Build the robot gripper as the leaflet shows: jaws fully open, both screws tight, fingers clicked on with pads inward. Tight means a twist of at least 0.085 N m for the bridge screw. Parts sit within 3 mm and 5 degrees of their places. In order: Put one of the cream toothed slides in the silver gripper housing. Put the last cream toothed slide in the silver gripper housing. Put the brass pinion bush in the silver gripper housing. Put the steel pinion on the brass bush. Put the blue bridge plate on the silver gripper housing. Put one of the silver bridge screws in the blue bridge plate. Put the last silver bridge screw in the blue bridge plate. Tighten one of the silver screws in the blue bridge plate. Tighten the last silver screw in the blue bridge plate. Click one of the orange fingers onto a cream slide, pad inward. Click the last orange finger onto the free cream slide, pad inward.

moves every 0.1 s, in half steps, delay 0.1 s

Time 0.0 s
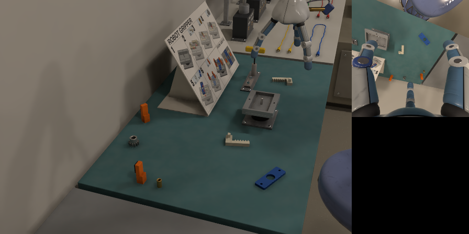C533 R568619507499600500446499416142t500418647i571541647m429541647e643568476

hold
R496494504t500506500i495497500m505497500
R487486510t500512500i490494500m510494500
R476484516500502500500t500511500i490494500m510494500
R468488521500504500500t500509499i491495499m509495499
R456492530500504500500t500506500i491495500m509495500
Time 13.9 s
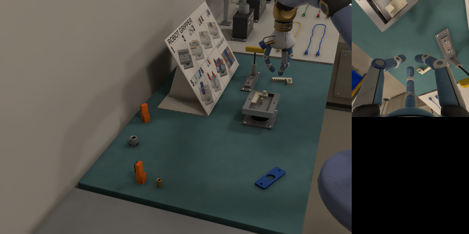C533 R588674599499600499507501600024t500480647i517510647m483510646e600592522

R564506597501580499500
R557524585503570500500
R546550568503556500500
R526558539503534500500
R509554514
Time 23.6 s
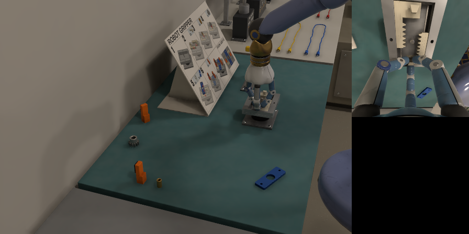C533 R560683550503600501567499426011t500487646i513507647m488507646e611578505

Rm489506501
Ri504502500m490505501
hold
R500498500m501499500
R500494500m504497500
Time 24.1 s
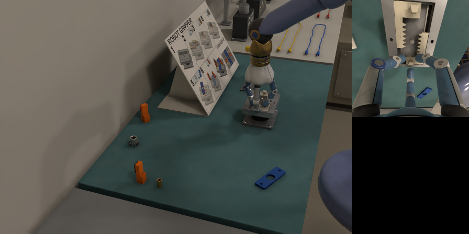C533 R560683550503600501567499426029t500479646i519510647m477513647e611578505

R499476499
R491458492
R464460465500504500500
R432472438499506501500
R413486420499508501500
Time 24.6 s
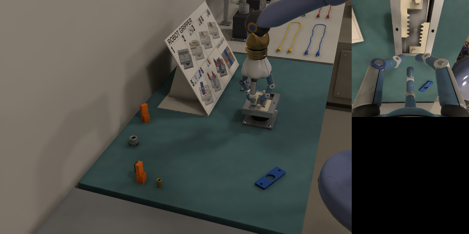C533 R553675542503600501565499424026t500479646i519510647m481510646e611576501

R410496414500508500500
R408500411501508501500
R406502413500508503500
R408502411497508503500
R408500411499508501500
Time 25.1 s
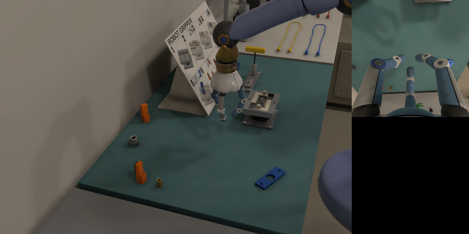C533 R527674518502600501559499419026t500479646i519510647m481510646e598581497

R408500411500508503500
R408500411500508503500
R408500411499508504500
R406502413499508504500
R406502413500508503500
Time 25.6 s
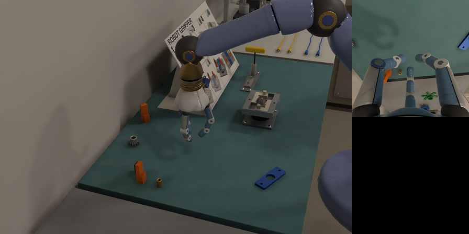C533 R502674494501600500552500415026t500479646i519510647m481510646e580593490

R409506413500508503500
R419528423500508503500
R436552439500506503500
R464562468
R489556492
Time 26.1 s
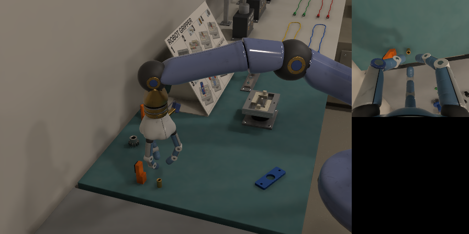C533 R483683476501600501547500412026t500479646i519510647m481510646e564615480

R499532501
R500512503
hold
hold
R500498500
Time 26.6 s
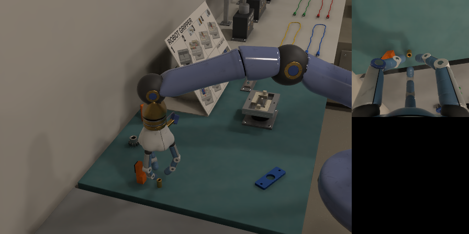C533 R483688476500600500547500412026t500479646i519510647m481510646e563615481

hold
hold
R500498500
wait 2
R499512504499510501500
R497526506499516501500
R499532504500512500500
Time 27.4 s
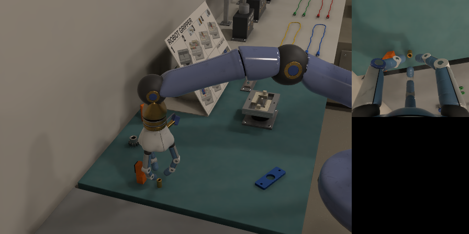C533 R482690477500600500542500409026t500479646i519510647m481510646e563616481

R500532503500506500500
R500526503
R500518500
R500508500e499502493
hold
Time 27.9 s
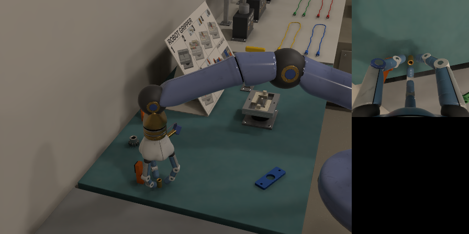C533 R482697477500600500539500408026t500479646i519510647m481510646e562618481

hold
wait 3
Rt500505500i496498500m504498500
hold
Ri495498500m504498500
Rt500505500i495498500m504498500
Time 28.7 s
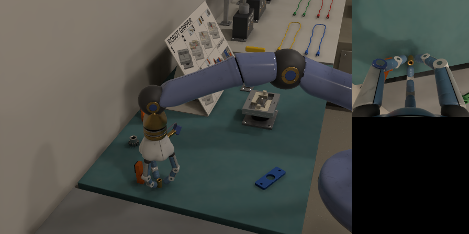C533 R482696477500600500539500408019t500483646i516509647m484509647e562618481

Rt500505500i495498500m504498500
Ri496497500m504498500
Rt500505500i495497500m505497500
Rt500503499i496497498m504498498
Rt500507496i491495494m508495495
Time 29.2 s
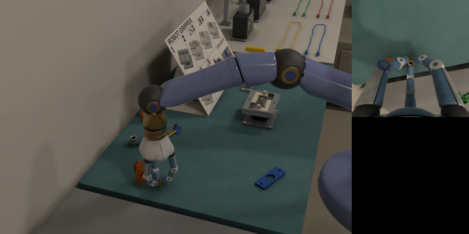C533 R482696477500600500539500408010t500488647i512507648m488507648e562618481

Rt500510493i486492490m513492491
Ri486492491m513492492
Rt500510495m513493492
hold
hold
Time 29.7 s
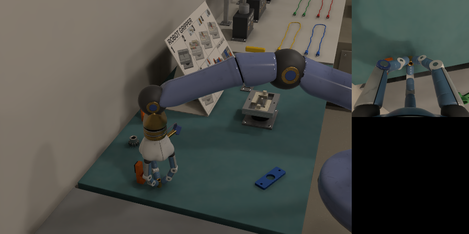C533 R482696477500600500539500408008t500489646i511506646m488506646e562618481

R500482500
R500460500
R501434501
R506416506500502500500
R527414527500512500500
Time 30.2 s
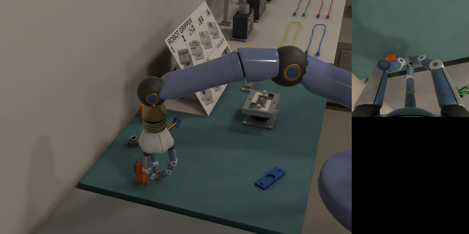C533 R482686477499600500539500408008t500489646i511506646m489506646e564614481

R551422551500524500500
R571448573499532499500
R582478584499536499500
R587496589500540500500
R591498590500540500500
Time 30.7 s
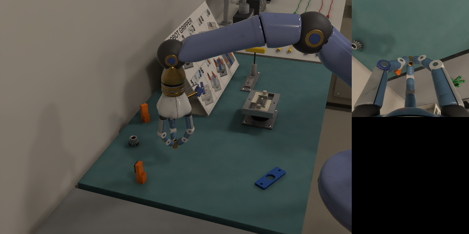C533 R499672494498600500514500401008t500489646i511506646m489506646e582592489

R590498589500540497500
R588500590500540497500
R588500590499540499500
R588498590500540500500e548470511
R588498590501540499500e544476507
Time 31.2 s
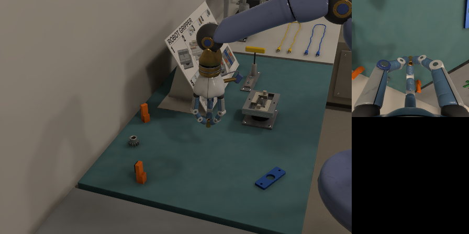C533 R523672519498600499476499403008t500489646i511506646m489506646e598580494

R587500586499540499500
R588500590499540499500
R587498589500538500500
R587498589501538499500
R585500587501540499500
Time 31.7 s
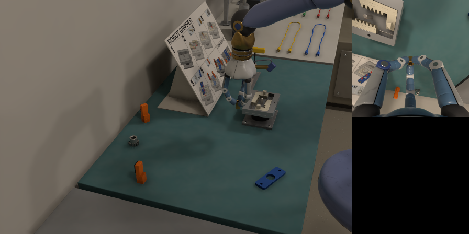C533 R547672543497600500442498419008t500489646i511506646m489506646e608577498

R577502579500536500500i487494493m513494493
R565504565500530500500
R544512544499520499500
R524518524499510499500
R509512511501504499500
